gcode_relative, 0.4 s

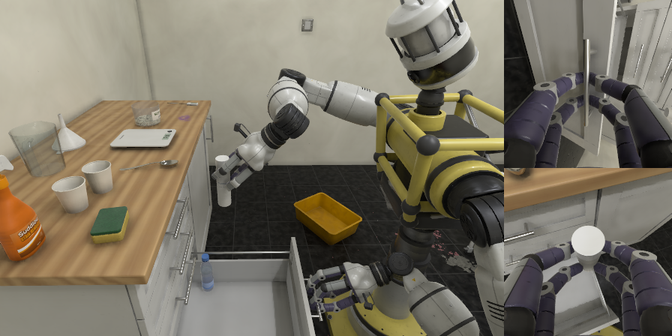R 757 28 630, 68 -14 -72, -20 -98 1, 36, tips 30 -30 234, 29 32 235, -29 26 233, -29 -25 233. L 404 198 219, 88 11 -47, 46 6 88, 0, tips 30 6 232, 29 -12 237, -29 -9 235, -29 9 233. Camera 561 958 1188, 9 -87 -48, -99 -11 0

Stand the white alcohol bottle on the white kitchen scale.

T1 G91 G1 X17.5 Y-17.4 Z91.6 A0.0 B0.4 C4.3 S21.0
T1 M100 (middle) 0.0 1.3 0.9
